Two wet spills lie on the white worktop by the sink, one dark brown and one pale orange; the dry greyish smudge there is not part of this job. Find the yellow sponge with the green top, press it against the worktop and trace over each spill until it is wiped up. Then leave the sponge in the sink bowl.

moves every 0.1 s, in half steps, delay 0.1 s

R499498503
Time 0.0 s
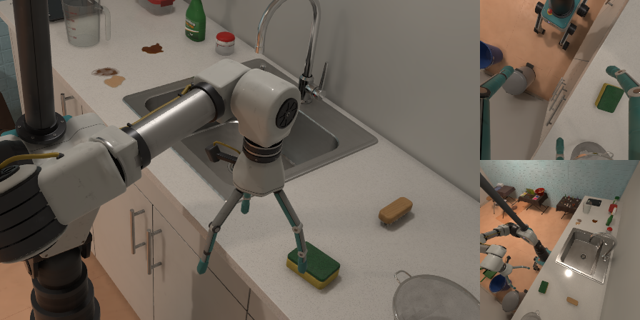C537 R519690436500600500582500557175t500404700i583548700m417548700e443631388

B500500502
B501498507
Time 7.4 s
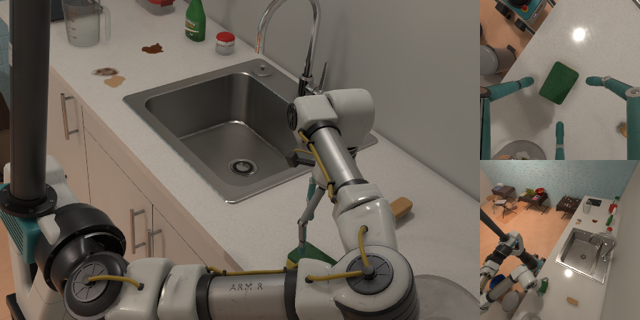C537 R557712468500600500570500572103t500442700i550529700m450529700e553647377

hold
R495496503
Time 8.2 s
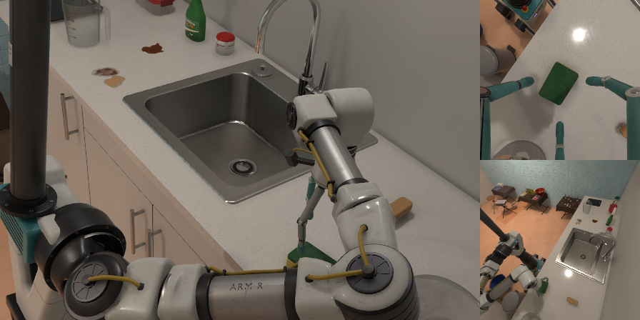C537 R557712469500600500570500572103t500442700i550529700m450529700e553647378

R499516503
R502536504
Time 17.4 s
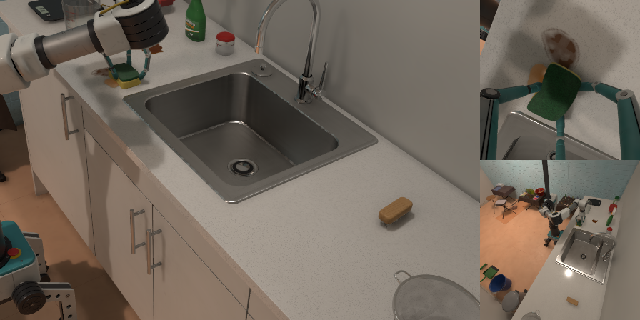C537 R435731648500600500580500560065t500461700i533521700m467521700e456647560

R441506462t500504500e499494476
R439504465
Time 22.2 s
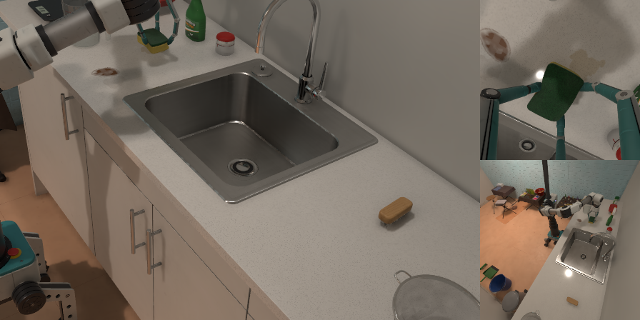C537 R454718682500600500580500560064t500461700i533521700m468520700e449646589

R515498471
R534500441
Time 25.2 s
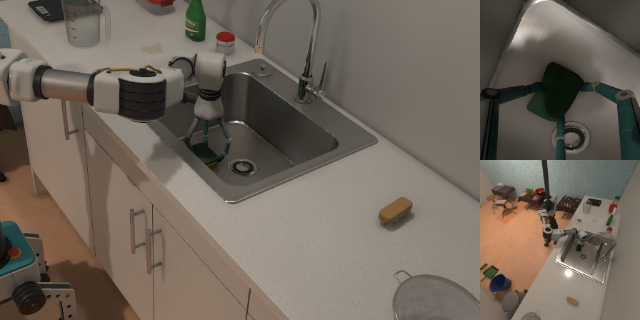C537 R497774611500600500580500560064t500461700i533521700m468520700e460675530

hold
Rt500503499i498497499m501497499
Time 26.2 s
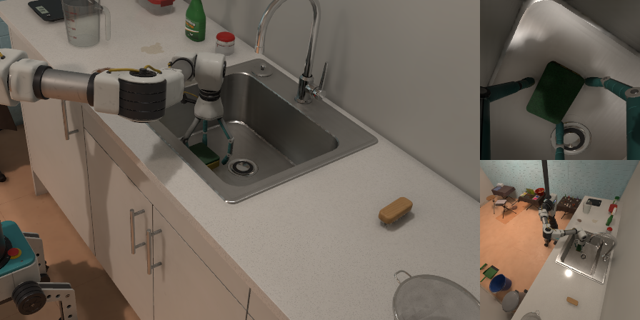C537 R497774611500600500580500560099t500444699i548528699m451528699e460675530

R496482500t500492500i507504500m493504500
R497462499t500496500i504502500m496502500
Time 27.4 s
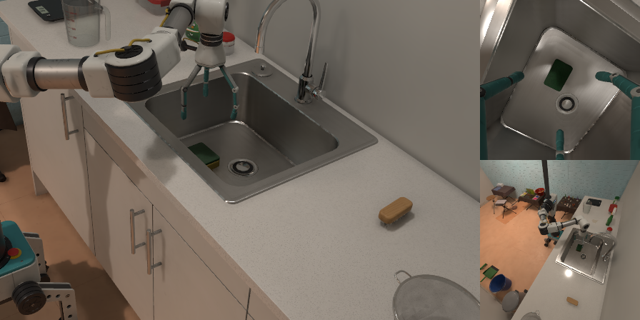C537 R496730610500600500580500560146t500420699i569540700m431540700e457660527

R453370467t500487500i512507500m488507500
R456386470t500493500
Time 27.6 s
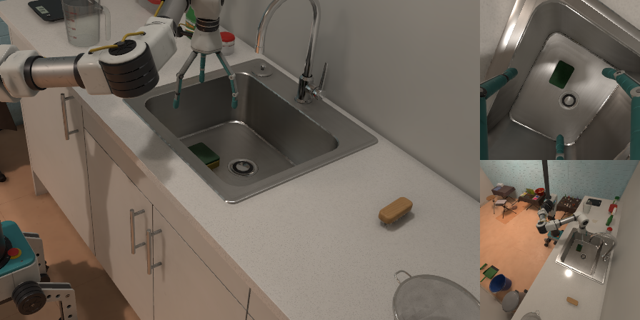C537 R492719608500600500580500560171t500408699i579546700m421546700e455656524

R464412475m498501500
R474444484
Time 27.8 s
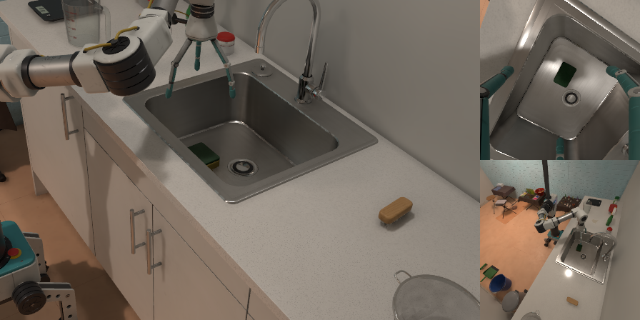C537 R489710605500600500580500560175t500404699i583548700m417548700e453653522

R485470492
hold
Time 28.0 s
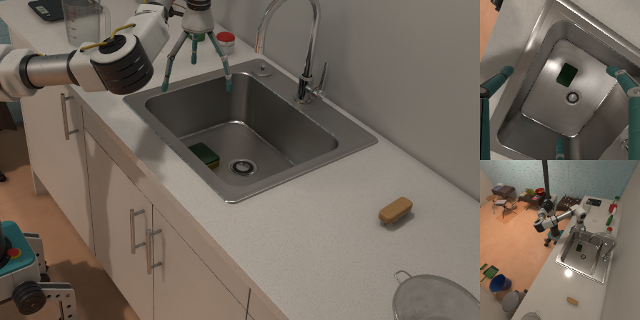C537 R487706604500600500580500560175t500404699i583548700m417548700e452652521

hold
hold
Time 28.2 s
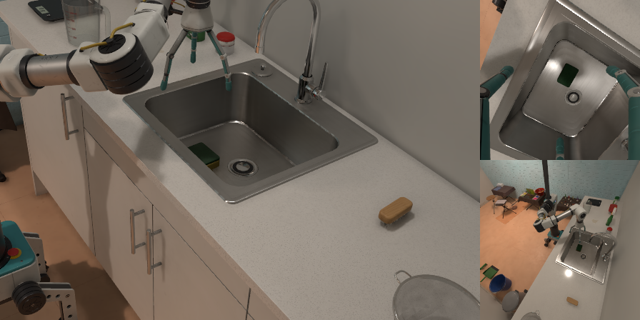C537 R487705604500600500580500560175t500404699i583548700m417548700e452651521

hold
hold
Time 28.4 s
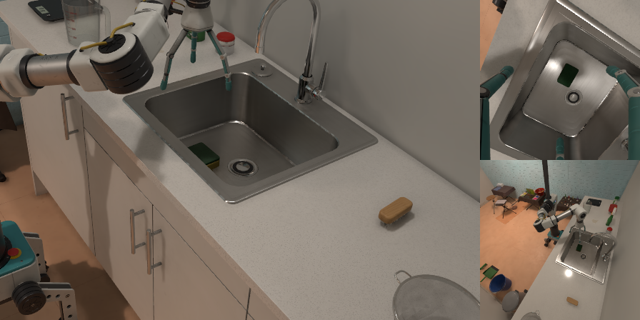C537 R487705604500600500580500560175t500404699i583548700m417548700e452651521

hold
hold
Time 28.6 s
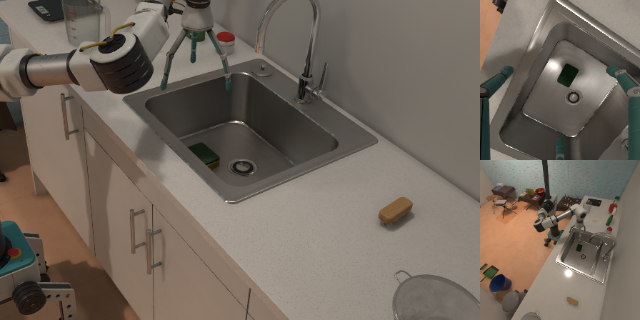C537 R487705604500600500580500560175t500404699i583548700m417548700e452651521

hold
hold
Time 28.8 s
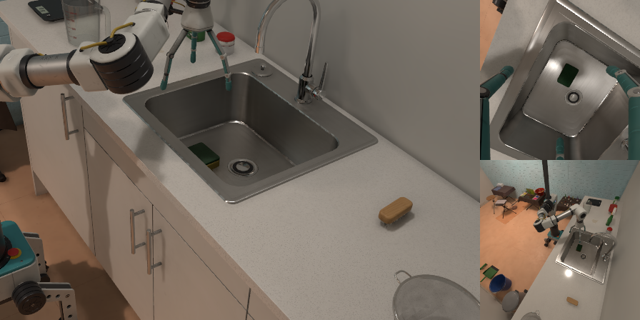C537 R487705604500600500580500560175t500404699i583548700m417548700e452651521

hold
hold
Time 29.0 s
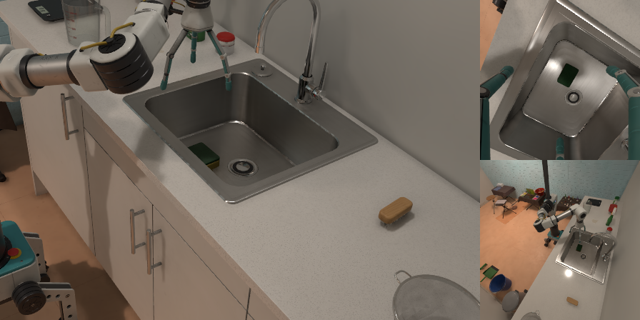C537 R487705604500600500580500560175t500404699i583548700m417548700e452651521

hold
hold
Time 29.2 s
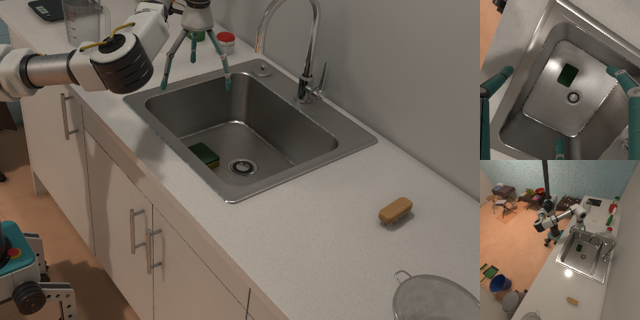C537 R487705604500600500580500560175t500404699i583548700m417548700e452651521

hold
hold
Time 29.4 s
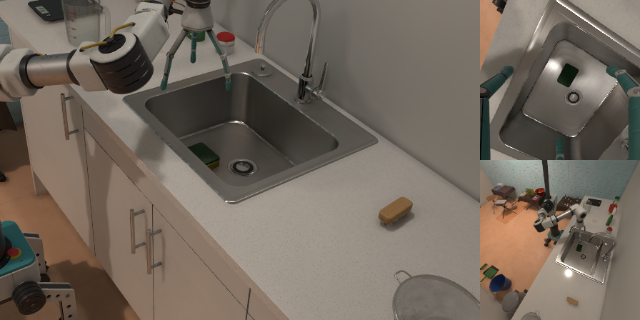C537 R487705604500600500580500560175t500404699i583548700m417548700e452651521

hold
hold
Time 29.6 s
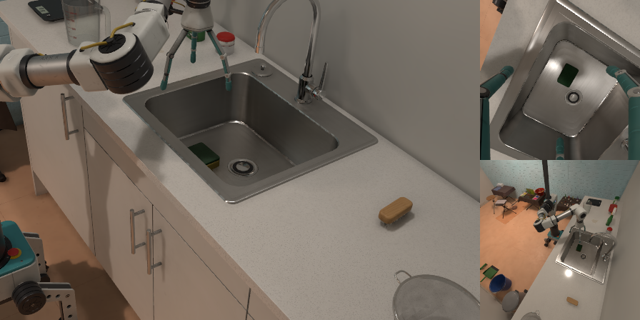C537 R487705604500600500580500560175t500404699i583548700m417548700e452651521

done
